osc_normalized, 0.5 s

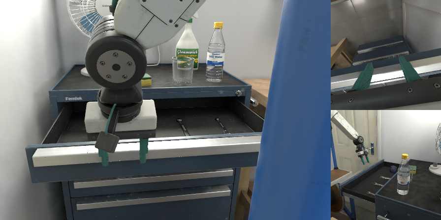R 490 309 89, 35 0 -94, 0 100 0, 60. Camera 53 302 346, 93 -15 -35, -15 -99 2

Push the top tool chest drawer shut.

[0.193, -0.024, -0.106, 0.002, 0.011, 0.006, -0.09]
